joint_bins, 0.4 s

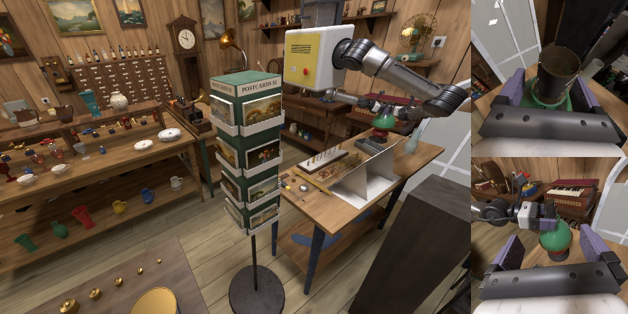R joints 48 50 -87 93 -118 -19 -1, 557 -178 306, 66 74 -14, 75 -66 0, 94. L joints 41 6 -60 54 -138 4 -4, 668 -49 236, 72 -63 -31, -66 -75 0, 76. Torso joints 586. Base. Camera -806 -933 787, 27 80 -53, 93 -37 -8

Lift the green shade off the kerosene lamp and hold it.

128 128 128 128 128 128 129 255 134 125 119 118 134 122 130 206 128 128 128 128
